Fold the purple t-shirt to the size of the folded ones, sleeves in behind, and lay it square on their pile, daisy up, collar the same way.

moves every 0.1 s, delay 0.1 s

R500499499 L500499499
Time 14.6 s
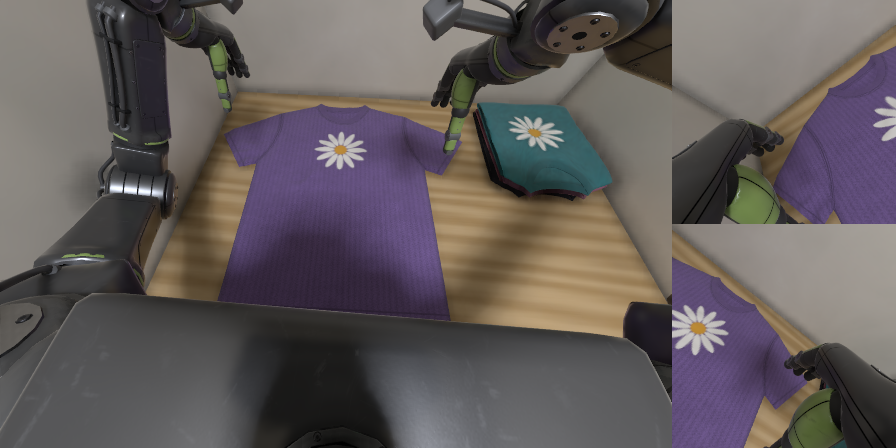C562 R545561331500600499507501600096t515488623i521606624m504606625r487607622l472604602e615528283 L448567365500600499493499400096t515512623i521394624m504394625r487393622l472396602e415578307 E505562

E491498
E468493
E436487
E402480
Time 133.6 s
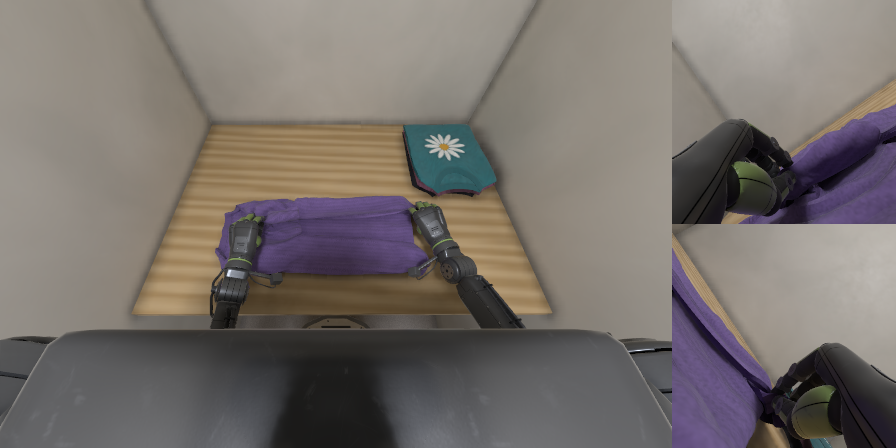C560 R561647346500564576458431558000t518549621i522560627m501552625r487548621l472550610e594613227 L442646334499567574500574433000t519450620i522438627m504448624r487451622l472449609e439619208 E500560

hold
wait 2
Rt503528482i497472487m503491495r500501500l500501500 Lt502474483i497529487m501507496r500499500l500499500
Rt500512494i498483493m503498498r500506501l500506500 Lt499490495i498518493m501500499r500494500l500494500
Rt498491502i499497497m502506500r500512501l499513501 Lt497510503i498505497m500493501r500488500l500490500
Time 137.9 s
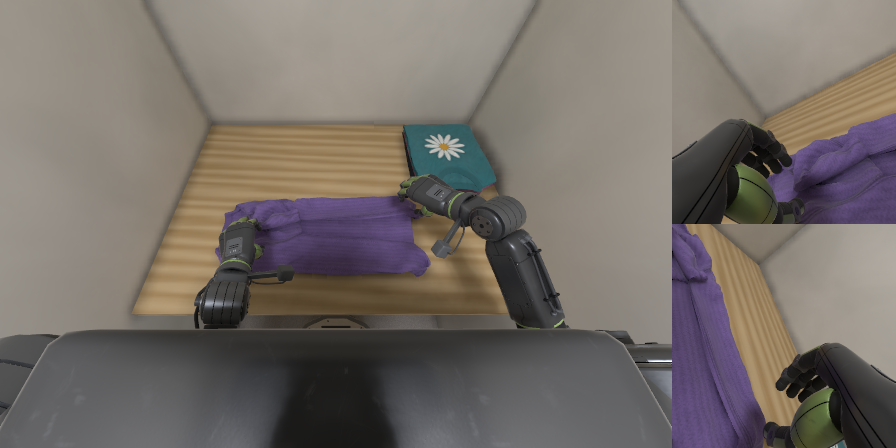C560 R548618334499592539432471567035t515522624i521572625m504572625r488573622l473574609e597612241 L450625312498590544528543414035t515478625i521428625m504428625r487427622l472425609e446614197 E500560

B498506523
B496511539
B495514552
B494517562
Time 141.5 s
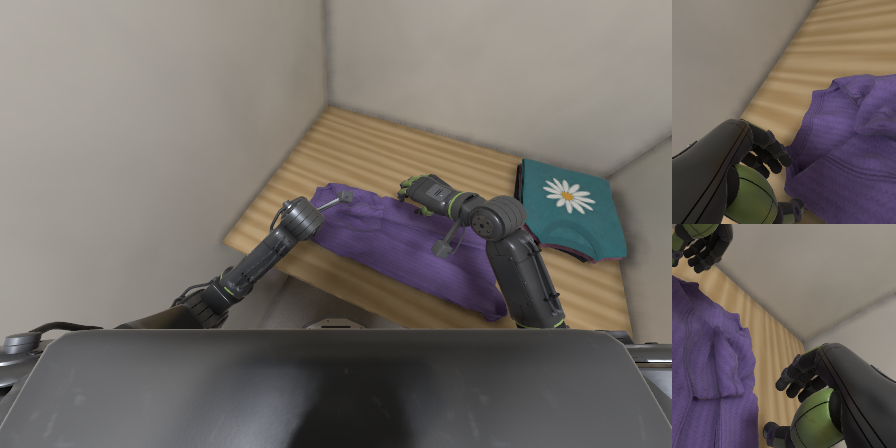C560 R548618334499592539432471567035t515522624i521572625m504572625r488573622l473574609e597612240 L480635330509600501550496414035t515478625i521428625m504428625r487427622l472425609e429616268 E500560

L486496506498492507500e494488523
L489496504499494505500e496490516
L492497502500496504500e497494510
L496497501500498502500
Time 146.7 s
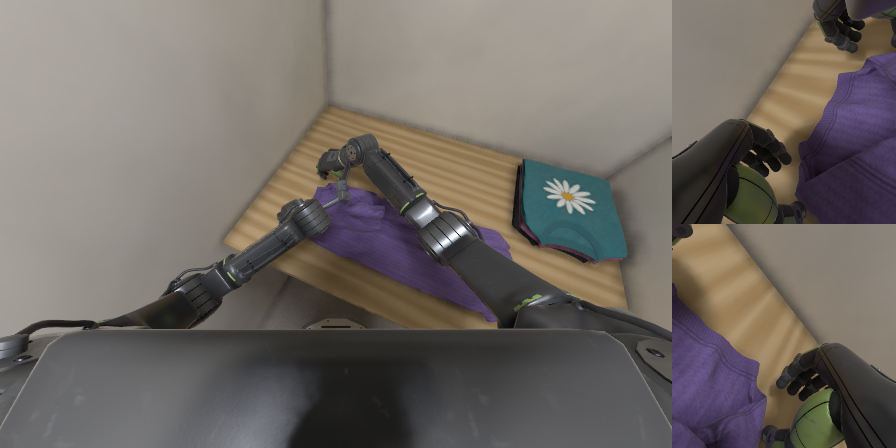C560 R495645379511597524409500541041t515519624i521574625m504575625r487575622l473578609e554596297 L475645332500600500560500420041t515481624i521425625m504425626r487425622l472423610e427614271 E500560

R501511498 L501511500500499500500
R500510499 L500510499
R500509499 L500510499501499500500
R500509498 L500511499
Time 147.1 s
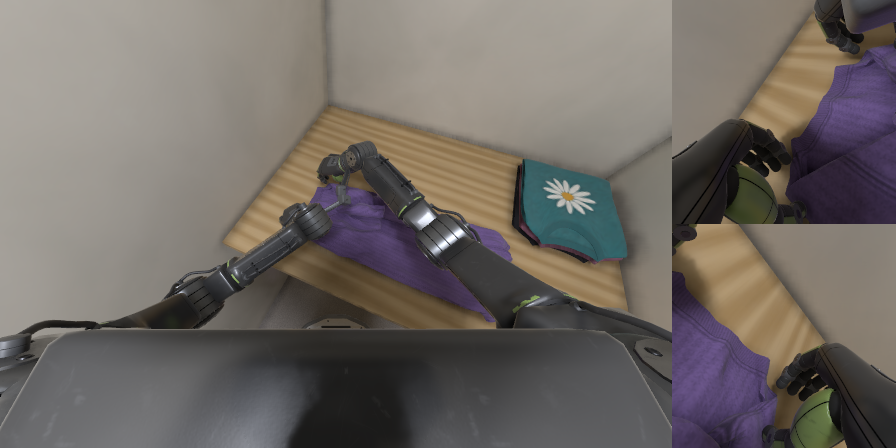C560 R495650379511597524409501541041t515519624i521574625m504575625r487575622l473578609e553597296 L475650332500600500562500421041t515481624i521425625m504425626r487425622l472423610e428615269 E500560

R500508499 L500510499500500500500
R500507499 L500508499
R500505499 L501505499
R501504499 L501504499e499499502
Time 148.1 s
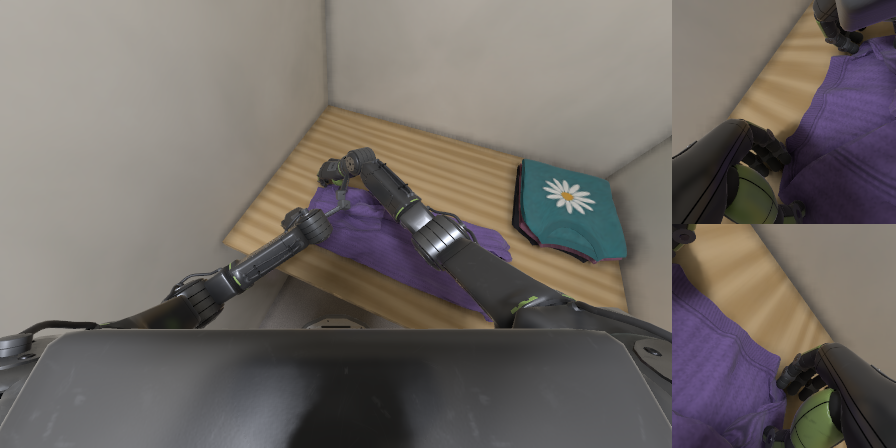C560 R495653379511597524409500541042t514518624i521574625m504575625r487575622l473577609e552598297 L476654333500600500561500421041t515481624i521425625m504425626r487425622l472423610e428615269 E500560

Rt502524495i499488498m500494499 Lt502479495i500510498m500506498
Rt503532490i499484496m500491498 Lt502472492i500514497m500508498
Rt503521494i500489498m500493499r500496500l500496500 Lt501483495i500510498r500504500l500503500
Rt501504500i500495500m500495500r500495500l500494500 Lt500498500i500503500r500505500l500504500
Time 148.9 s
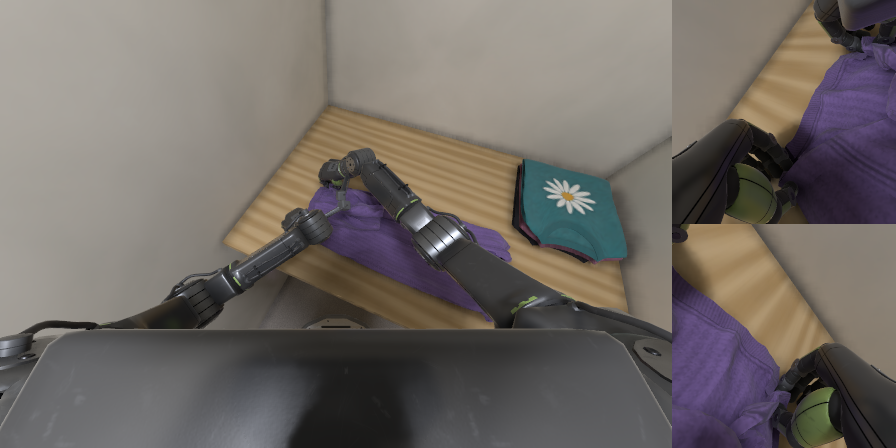C560 R495654379511597524409500541009t516539621i521561624m504566624r487565622l472567609e552598296 L476654332500600500561500421013t516464622i521436624m504434624r487435622l472433610e428615269 E500560

Rt499485502i500509501 Lt499512503
Rt500489501i501507501 Lt500510502i500495502
Rt500492501i501506501 Lt500507501i500496501
L500500499
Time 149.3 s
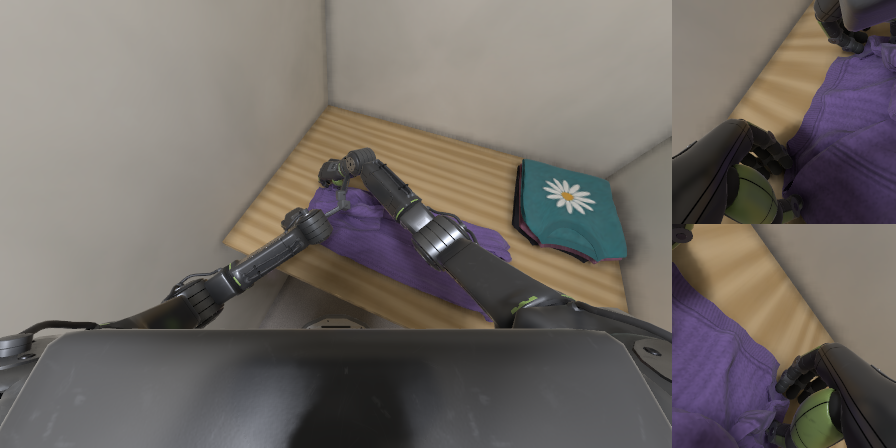C560 R495654379511597524409500541032t515523624i521570625m504570625r487571622l472572609e552598296 L475654333500600500562500421031t515476624i521430625m504430625r487429622l472427610e428615269 E500560

Rt501500500i500502500r500497500l500497500 Lt500499500i501500500r500505500l501504500
Rt501514497i500495499m500497499r500495500l500495500 Lt501489498i500505499m500502499r500506500l501506500
Rt503527493i500489497m500494498 Lt502478495i500511498m500505499
Rt504535487i499483495m501491497 Lt503470490i499515496m500508498
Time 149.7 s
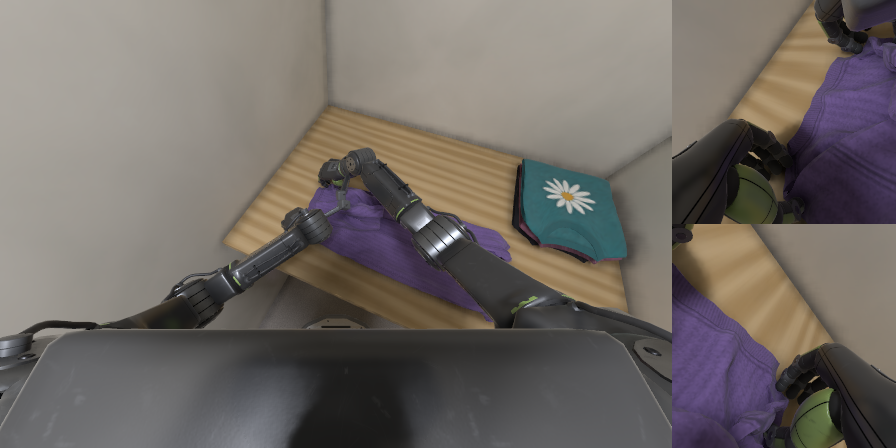C560 R495654379511597524409500541026t515528623i521568625m504569625r487567622l472569609e552598296 L475654332500600500562500421026t515472624i521432625m504431625r487434622l473432610e428615269 E500560

Rt504531486i499483495m501490497r500498500l500498500 Lt503473489i499515496m500508498r500502500l500502500
Rt502517492r500496500l500496500 Lt502484493i499511497m500507498r500503500l500503500
Rt502515493i500486496m500494499r500496500l500496500 Lt501489495r500504500l500504500
Rt502513494r500495500l500496500 Lt501490497m500503500r500504500l500504500
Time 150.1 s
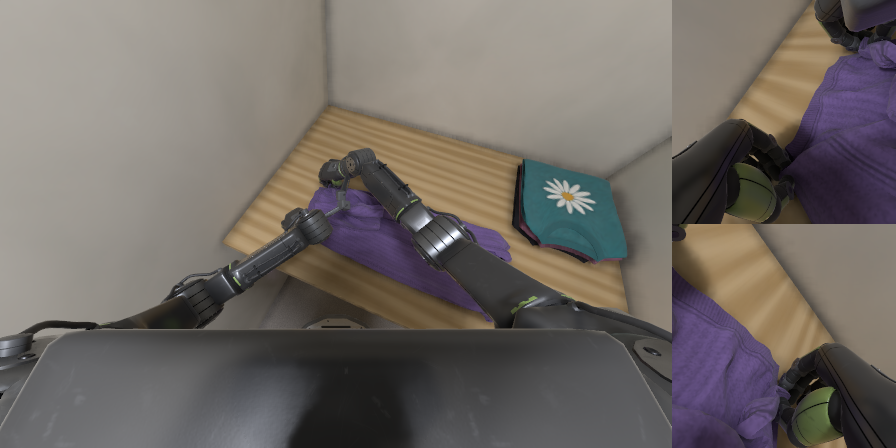C560 R495654379511597524409500541000t516548618i520561624m505561623r487563622l472565609e552598296 L475654332500600500561500421000t516454619i520439624m504439623r487437622l473435610e428615269 E500560

Rt502515493i500485495m500493499l500496500 Lt502488495i500512496m500504500r500504500l500503500
Rt502514494i499485495r500496500l500496500 Lt502486494i500514496m500505499l500503500
Rt502516492i499482494m500495499l500497500 Lt502483491i500517494m501506498r500503500
Rt503523486i498478491m500493497r500497500l500497500 Lt504474484i499522491m501508496l500502500
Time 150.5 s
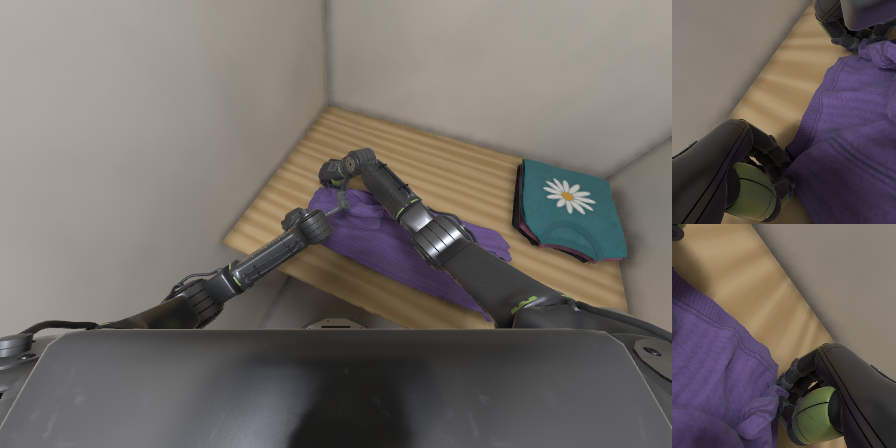C560 R495654379511597524409500541000t517549618i521561625m504556623r487558622l472560609e552598296 L475654332500600500561500421000t516454620i521439625m504441624r487441622l473439610e428615269 E500560

Rt504525484i498476490m500493497r500497500 Lt504472483i499523490m501509496r500502500l500502500
Rl500498500
Rt505524485i498475490r500498500l500498500 Lt505472483i502524490r500501500
Rt504519488m501496499r500498500l500497500 Lm500509497r500501500l500501500
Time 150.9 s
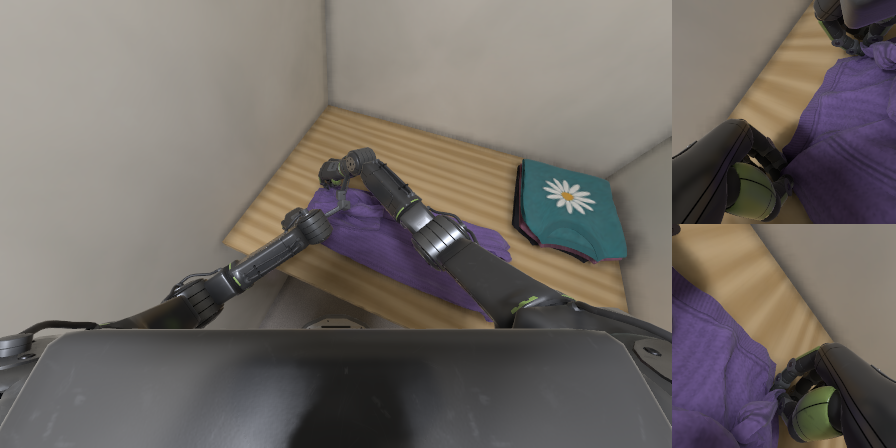C560 R495654379511597524409500541000t516559614i528553623m504551621r487555622l472557609e552598296 L475654332500600500561500421000t515453619i516439625m504442623r487444622l473442610e428615269 E500560

Rt503509495i494489495m501495499r500497500l500497500 Li504525490r500501500
Rt503506497m500495499 Lt506471482i504526489r500502500l500502500
Rt503507496l500498500 Lm501509496
Rt503508495i496491496m500494498r500498499 Li500527488m501509496r500502500l500502500
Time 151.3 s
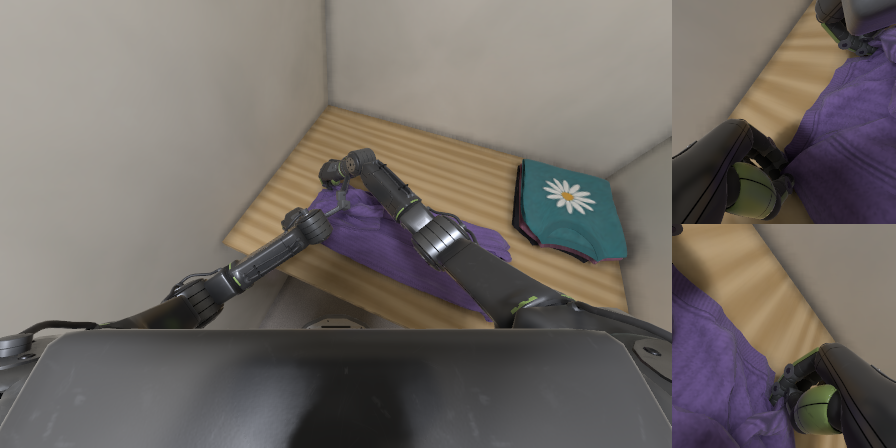C560 R495654379511597524409500541000t517566611i524545620m504549622r487552622l472554609e552598296 L475654332500600500562500421000t518452620i521439626m504443624r487445622l473443610e428615269 E500560

Rt503509495l500498500 Lt503472482
Ri497489495m501495498r500498500
Rt505509494i498487493
Rl500499500
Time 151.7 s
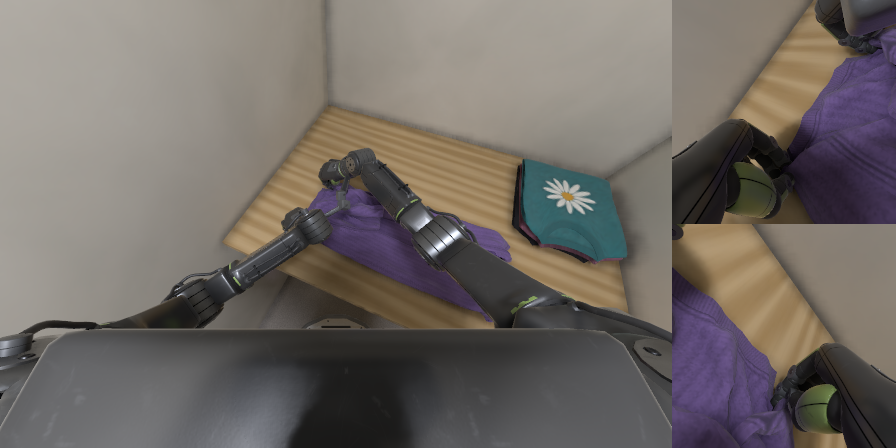C560 R495654379511597524409500541000t514567611i521546621m504549622r487550622l472552609e552598296 L475654332500600500561500421000t517451620i521438626m504444624r487447622l473445610e428615269 E500560

Ri499486493m501494497
hold
Lm501510496
hold
Li499528488
R500497499500500501500 L499498499
R500495500 L498496498t504471481r500501500l500501500
R499492501501501502500 L497493499500501500500m500510495
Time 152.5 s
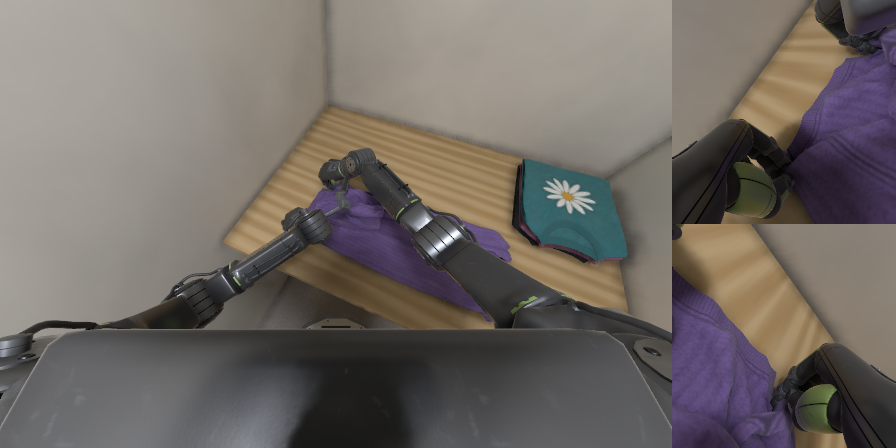C560 R495653379510597524409500541000t514567611i521546622m504549622r487550622l472551609e552598296 L475654332500600500561500421000t517452620i521439626m504444624r487447622l473445610e427615269 E500560

R499490502 L497491499500502500500t504470481
R499489502501501502500 L496488499i499528487
R499488503502501503500t506509493 L496487499500501500500r500501500l500501500
R498488504502501503500 L495488499500502500500i499529487
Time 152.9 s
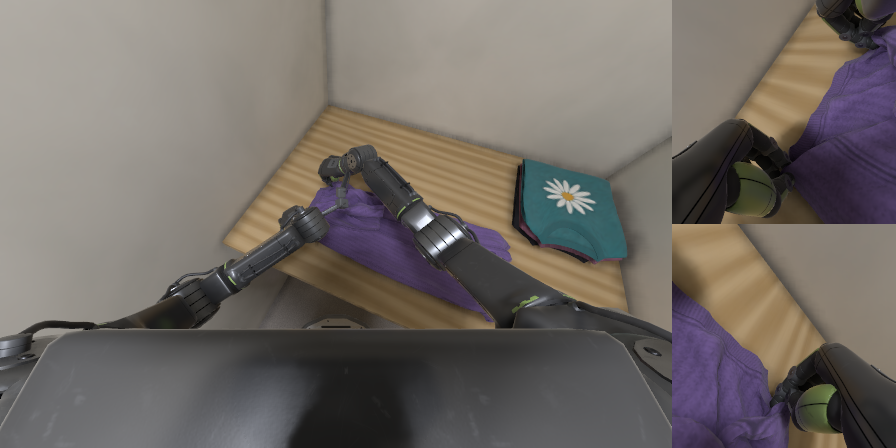C560 R495650380508597525409496542000t514567611i521546622m504549622r487550622l472551609e553598296 L474650332500600500560500420000t517451620i521438626m503445624r487448622l473446610e425614269 E500560

R498488504501501503500 L495488499500502501500t504470480
R497488504501501503500 L495488499501502502500m501510495
R497488504501501503500 L495488499
R497488504500501503500 L495489499501501502500
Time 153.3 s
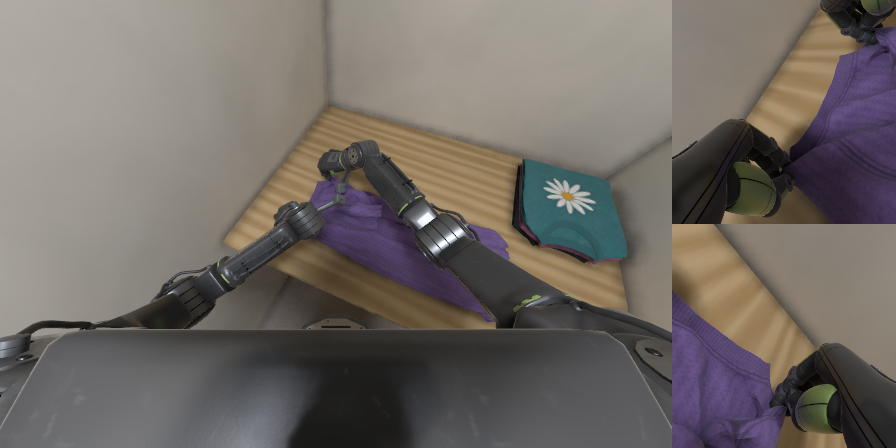C560 R493645382504596527410492543000t514567611i521546622m504549622r487550622l472551609e553597297 L471645332499600501557501418000t517451620i521438626m503445624r487448622l472446610e423613270 E500560

R497488504500501503500 L495489500501501502500i499530487
R497489504501500503500 L495488500501502502500
R498489504501500502500 L495489500501502502500r500501500l500501500
R498490504501501502500 L495490500501501502500t504469480m502509496
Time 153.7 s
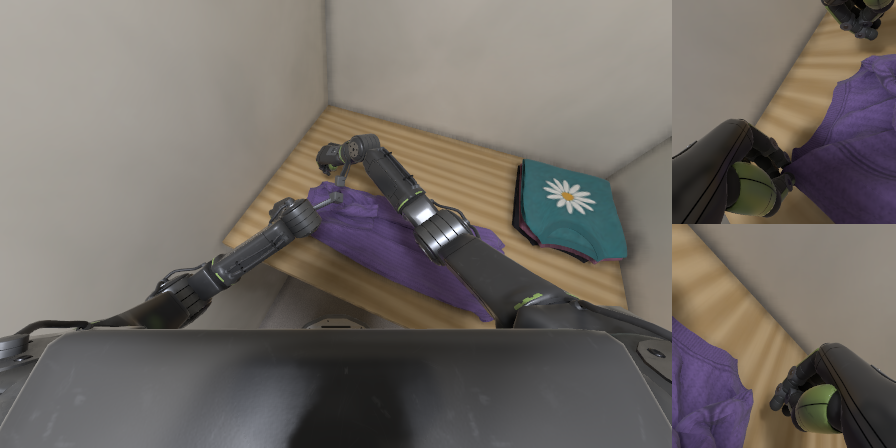C560 R492640385500596527411487544000t514567611i521546622m504549622r487550622l472551609e552595298 L469640332496600502556504417000t517451620i520439627m503446623r487449622l472446610e421612271 E500560

R498492503501501502500 L496492500
R498494501500500502500t504505497i499489494m501496498r500501500l500501500 L497494500500501501500
R499495500t503499502i500494496m501498499 L498496500
R500497500t502492506i501498498m500501500l500501500 Lm500510495
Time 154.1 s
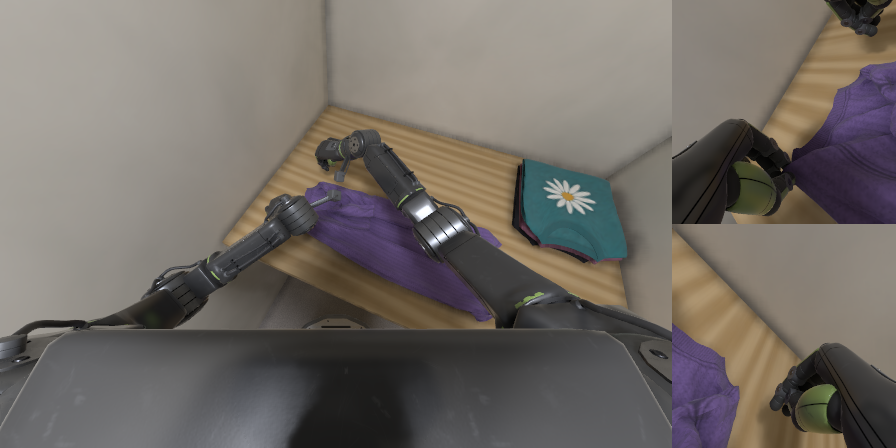C560 R491638386497596527412485544000t514567611i521546622m504549622r487550622l472552609e552594299 L467638333494600503554505416000t518451620i521438627m504446624r487449622l472447610e420611271 E500560

Rt500485510i501502500m500503501 Li499531486
Rt498478512i501507502m499505502
Rt498476513i501507502
Rt497476512i501506501 Lr500501500l500501500
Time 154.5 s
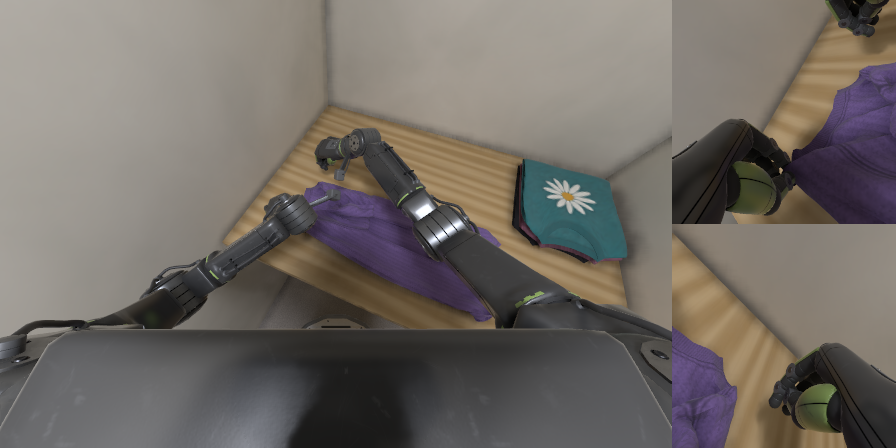C560 R491637387497596527412485544000t514565615i523549622m503550623r487551622l472553609e551594299 L467638333494600503554505416000t518450620i520438627m503448623r487449622l472447610e420611271 E500560

Rt497481508i501504501
Rt497484506i501501501m500501501
Ri502501501
hold
Rt496485505i501501501m500501501
Ri501501501
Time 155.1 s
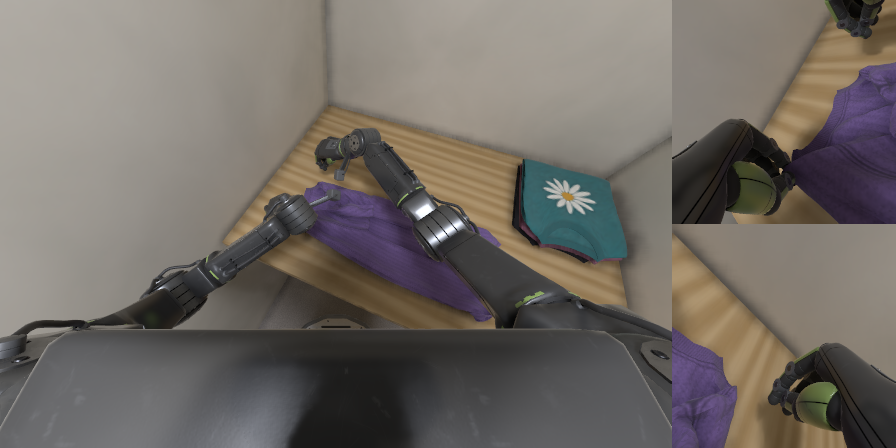C560 R491637387497596527412485544000t515557621i525550623m503549623r487551622l472553609e551594299 L467638333494600503554505416000t518450620i520438627m503448623r487450622l472448610e420611271 E500560

Ri501501501
Rt495486504
hold
hold
Rt495489503i501501501m500502501
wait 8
Lt503470480
hold
hold
hold
Rt494490503
Ri501501501
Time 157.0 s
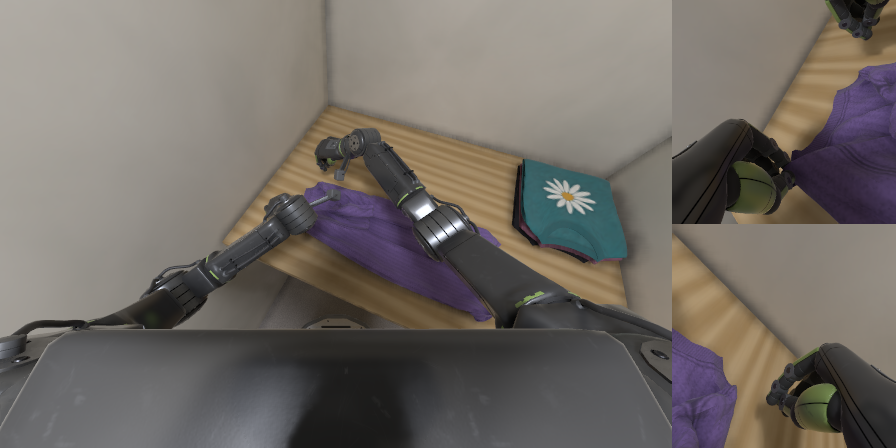C560 R491637387497596527412485544000t515555621i526550624m503548623r487551622l472553609e551594299 L467638333494600503554505416000t518449620i520438627m503449623r487450622l472448610e420611271 E500560

hold
Rm499503502
Ri501501500
R500499498500501500500t494488503i501502500m499504502r500501500l500501500
R500499497499501500500t494485504i501504501m499506502r500503500l500503500
R501499496498501500500t494480504i500509501m499510502r500507500l500506500
R501498495497502500500t494483504i501506501m499509502r500505500
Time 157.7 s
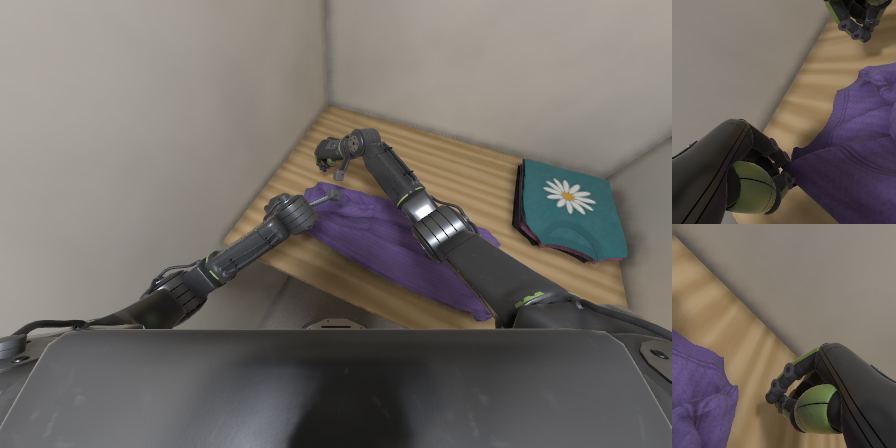C560 R491637386498597526412486546000t514548622i527554625m503551624r487554622l473556609e551594299 L467638333494600503554505416000t518449620i520438627m503449623r487450622l472448610e420611271 E500560

R501498495497502500500t495482502i499508500m499511501r500507500l500507500
R500498494496502500500t500494500i498503500m501504500r500503500l500503500
R501499494495503500500t502493500i497506500m501507500r500506500l500507500
R500498495496503501500t503497500i498503500m501503500r500504500l500504500
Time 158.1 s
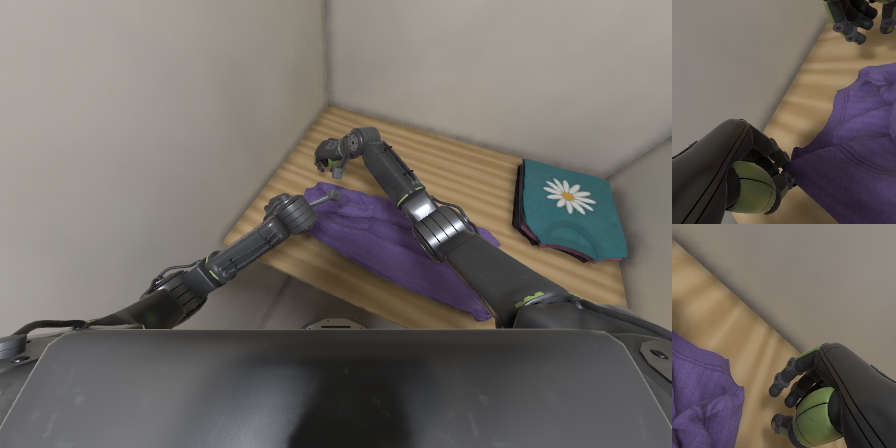C560 R491637384499598520414489550014t510532624i525561625m503561625r487560622l473562609e551594299 L467638333494600503554505416000t518449620i520438627m503449623r487450622l472448610e420611271 E500560

R500498494496502501500t502494500i499506500m500506500r500507500l500507500
R500499494496502500500t502497500i499503500m500503500r500504500l500503500
R501499495495503500500t502494500i498506500m501506500r500506500l500506500
R500498495495503500500t502497500i498503500m501503500r500503500l500503500
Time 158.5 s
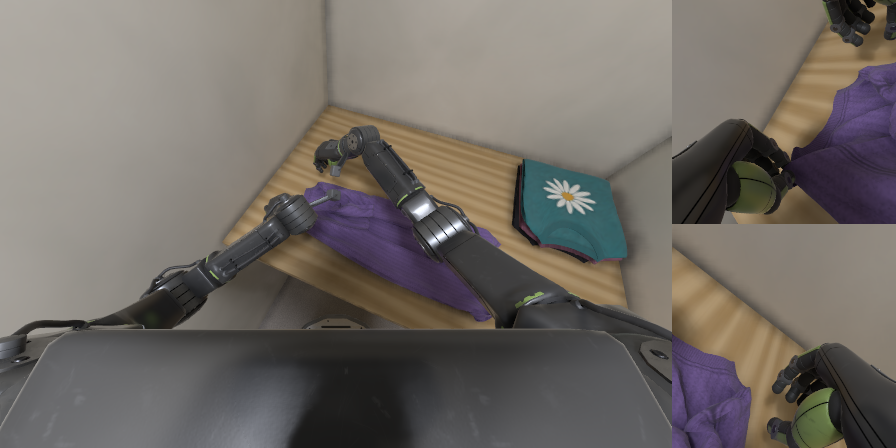C560 R491638381499599513416492554025t513527625i523567625m503567625r487567622l473569609e551594299 L467638333494600503554505416000t518449620i520438627m503449623r487450622l472448610e420611271 E500560

R500500493495503500500t501495500i498505500m500505500r500505500l500506500
R500504491494504500500l500503500
R500508492494504500500t500496500i499504500m500504500r500504500l500504500
R500510493494504499500t501497500r500503500l500503500
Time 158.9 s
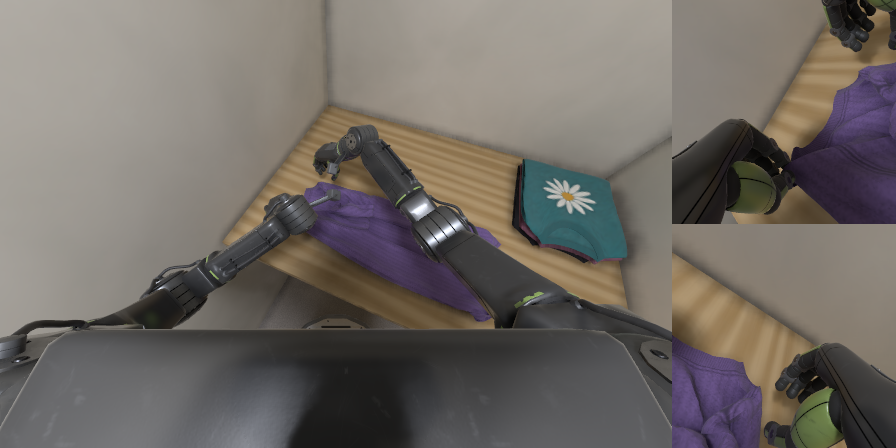C560 R491640378499600505419497559035t514522625i521572625m503572625r487572622l473574609e550594299 L467638333494600503554505416000t518449620i520438627m503449623r487450622l472448610e420611271 E500560

R501511495496503499500
R501512497498502500500m500501500e499498502
R500513498e500497503
R501513499e499497503
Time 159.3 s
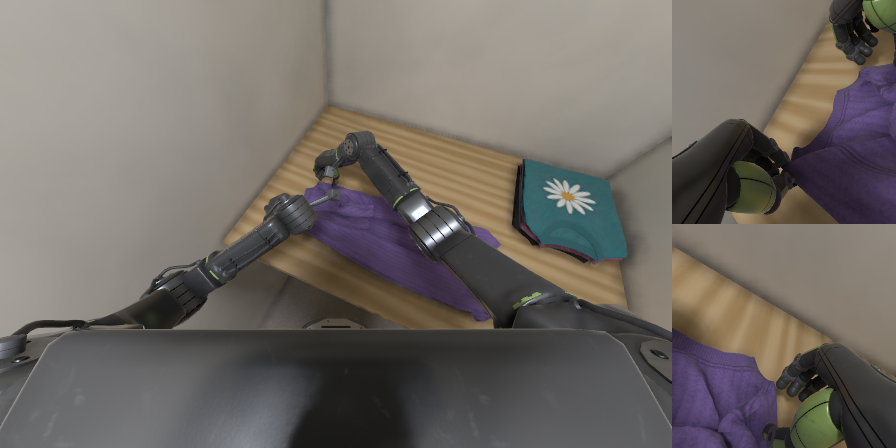C560 R491645377500600500421500562038t515520625i521573625m504574625r487574622l473576609e550594299 L467638333494600503554505416000t518449620i520438627m503449623r487450622l472448610e420611271 E500560

R501512499500500500500e497497502
R501512499e497497502
R500511499e497497502
R501510499e497498503
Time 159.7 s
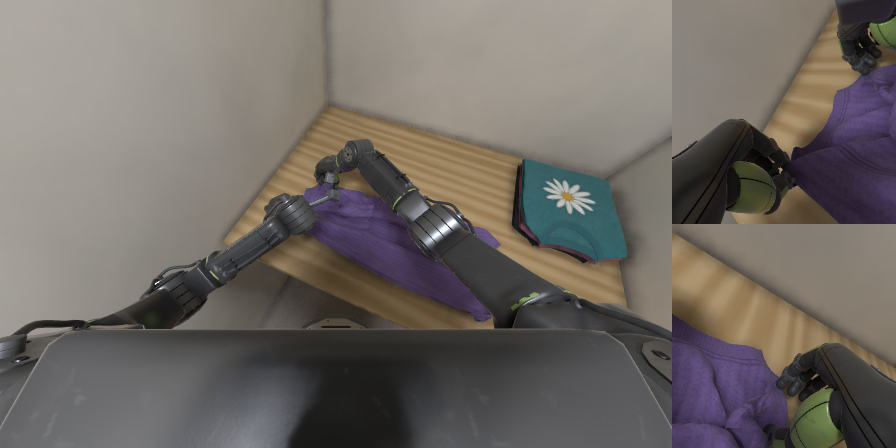C560 R491652377500600500421500562038t515520625i521573625m504574625r487574622l473576609e549593300 L467638333494600503554505416000t518449620i520438627m503449623r487450622l472448610e420611271 E500560

R500506499e498497503
R500504499e499497502
R501503499i500501501
hold
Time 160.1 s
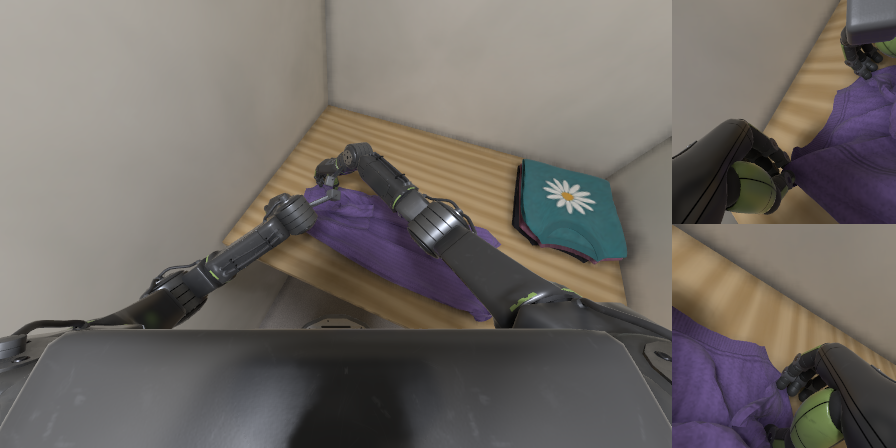C560 R491653378500600500421500562039t515519624i521573625m504574625r487574622l473576609e549592301 L467638333494600503554505416000t518449620i520438627m503449623r487450622l472448610e420611272 E500560

hold
Ri500502500
Rt501500500
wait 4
Rt500503500i500499500m500498500r500498500l500498500
Rt501509499i500497500r500495500l500495500
Rt501518496i500491499m500496499r500495500l500495500
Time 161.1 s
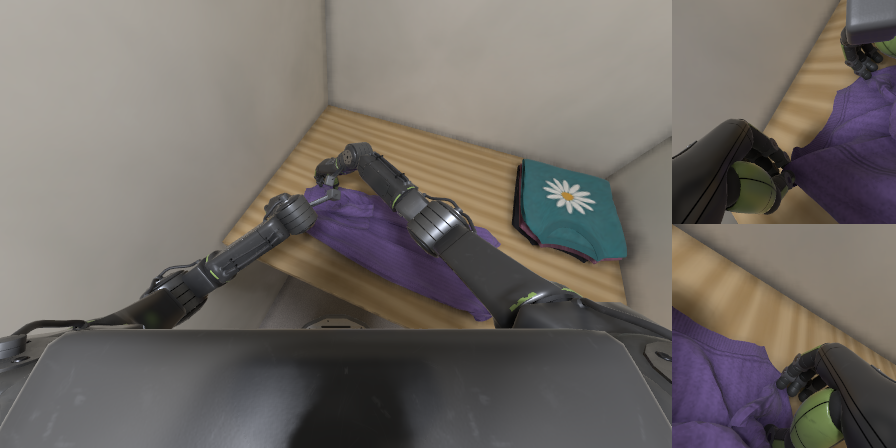C560 R491653378500600500421500562037t515521624i521573625m504573625r487572622l473574609e549592301 L467638333494600503554505416000t518449620i520438627m503449623r487450622l472448610e420611272 E500560

Rt502526493i499487497m500493498r500496500l500496500
Ri499488497m500493498r500496500l500496500
Rt501511497r500496500l500496500
Rm500497500r500495500l500495500
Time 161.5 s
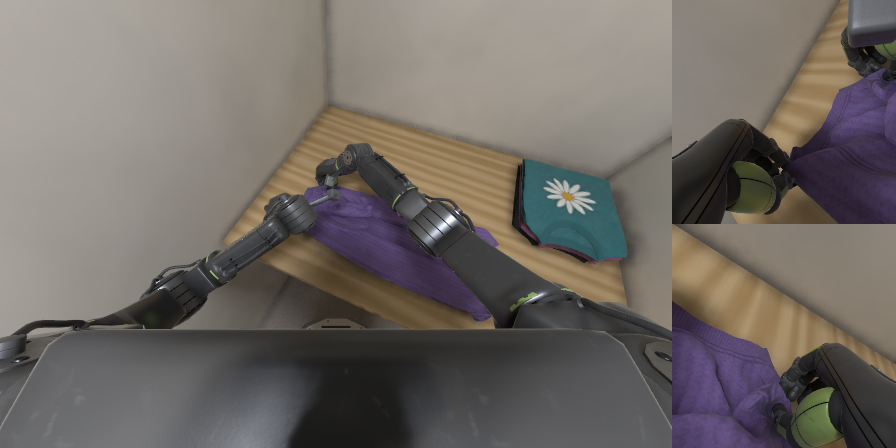C560 R491654378500600500421500562006t516543619i520563623m504565623r487567622l473569609e549592301 L467638333494600503554505416000t518449620i520438627m503449623r487450622l472448610e420611272 E500560

Rt500502500i500495499m500497500r500496500
Rt500503500r500497500l500497500
Rt501508498i500492499m501496500r500498500l500497500
Rt501509497r500498500
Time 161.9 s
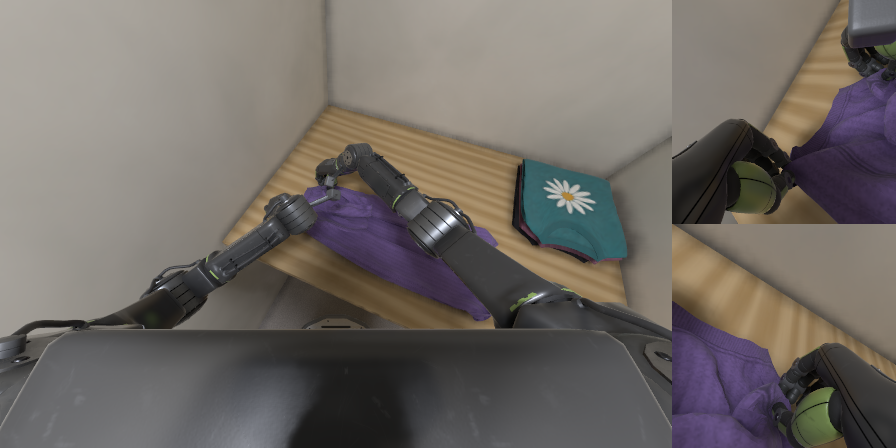C560 R491654378500600500421500562003t516543620i520561624m504562623r487562622l473564609e549592301 L467638333494600503554505416000t518449620i520438627m503449623r487450622l472448610e420611272 E500560

Rt501510496i500490498m500496500r500497500l499497500
R502501498t501510496i500490497m500496499r500497500l499497500
Rt502510496i500489497m500496499r500497500l500497500
Rt502511496m500496499r500497500
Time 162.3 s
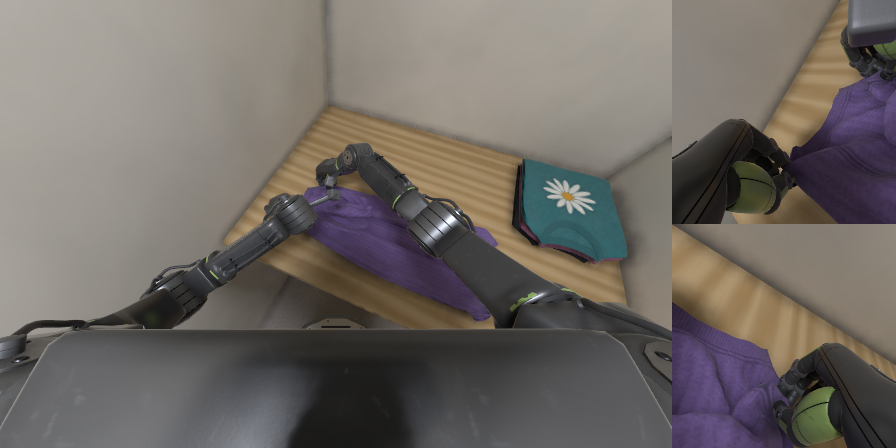C560 R491653378500600500421500562000t516545620i521560624m504560624r487559622l472561609e549592301 L467638333494600503554505416000t518449620i520438627m503449623r487450622l472448610e420611272 E500560

Rt502512495i499488496m500496499l500498500
Rm500495499r500498500l500498500
Rt501513495i499487496
hold
Rm500495498r500499500l500499500
Rt502514494i500486495m500494498r500498500l500498500
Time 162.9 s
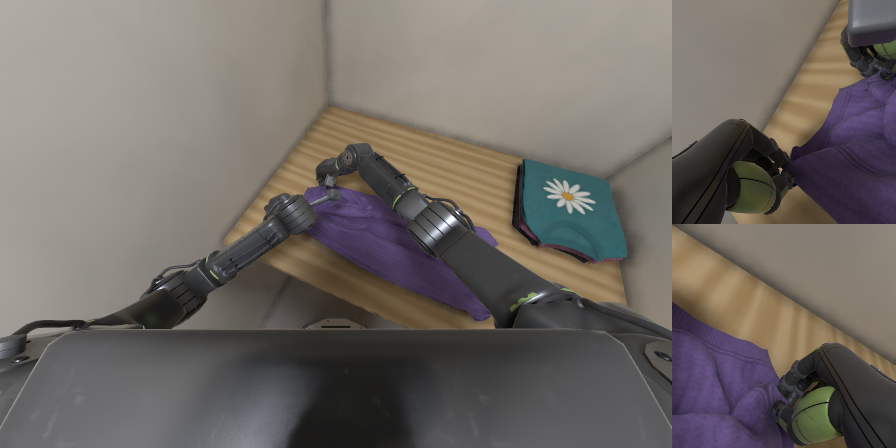C560 R490653378500600500421499562000t516545621i521560625m504558624r487555622l473557609e549592301 L467638333494600503554505416000t518449620i520438627m503449623r487450622l472448610e420611272 E500560

hold
hold
Rt502515493i499485495l500499500
Rr500499500
hold
Rm501495498
Rl500499500
Rm501494498
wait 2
Rt502516493i500485494r500499500
hold
R502501498
R501498499t501516493
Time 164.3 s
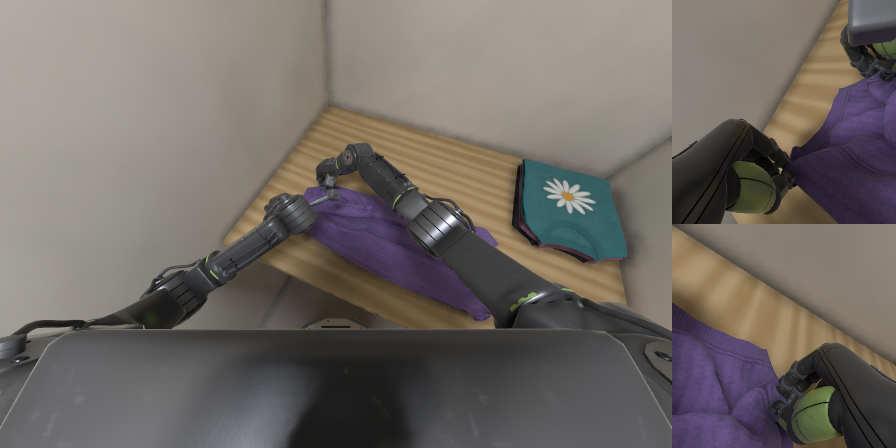C560 R491653378500600501421499562000t517545621i521560626m504557625r487552622l473555609e549592301 L467638333494600503554505416000t518449620i520438627m503449623r487450622l472448610e420611272 E500560

R500494500501499500500 L500498499
R499490501503499500500i498484494
R499486503504499501500 L500498499
R498484504503499501500 L500497499
